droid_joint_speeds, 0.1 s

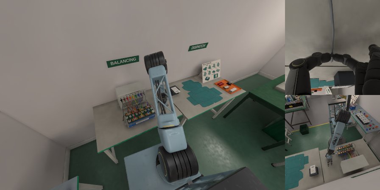R joints 7 55 -20 109 3 1 -32, 672 -334 27, 18 -35 -92, 97 24 10, 4, tips 0 -16 158, 30 110 169, 0 12 160, -30 112 167. Torso joints 600. Camera 18 178 954, 67 -23 -71, -33 -94 0

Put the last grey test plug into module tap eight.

[0.57, -0.32, 0.55, 0.11, -0.01, 0.13, -0.06, 1.00, 0.000, 0.000, 0.000, 0.000, -0.016, 0.011, 0.000, -0.010, -0.010, 0.000, 0.010, -0.007, 0.000]
